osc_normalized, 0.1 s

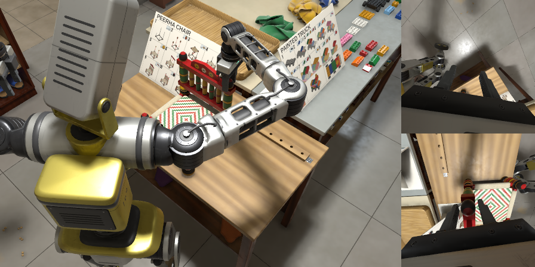R 462 -325 1029, 0 0 -100, -89 46 0, 44. L 349 379 1079, 0 0 -100, 100 6 0, 54. Base. Camera -456 -288 1899, 62 4 -78, 7 -100 0

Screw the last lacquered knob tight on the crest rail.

[-0.006, -0.007, 0.062, 0.000, 0.000, 0.000, 0.20, 0.000, 0.000, 0.000, 0.000, 0.000, 0.000, 0.02, 0.000, 0.000, 0.000]
